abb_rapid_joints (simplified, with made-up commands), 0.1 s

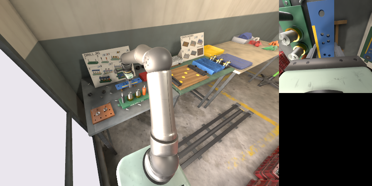R joints 17 33 21 86 -13 63 -88, 607 -22 81, 0 0 -100, 100 10 0, 54. Torso joints 407. Base. Head -22 46. Camera 8 120 600, 64 -26 -72, -37 -93 0
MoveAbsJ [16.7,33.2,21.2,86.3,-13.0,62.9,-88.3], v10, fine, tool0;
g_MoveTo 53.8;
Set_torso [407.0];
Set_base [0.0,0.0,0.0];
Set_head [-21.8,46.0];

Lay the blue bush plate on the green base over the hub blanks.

MoveAbsJ [19.5,25.1,22.5,94.1,-10.7,62.9,-90.1], v400, fine, tool0;
g_MoveTo 39.7;
Set_base [0.0,-0.1,0.0];
Set_head [-21.7,46.0];
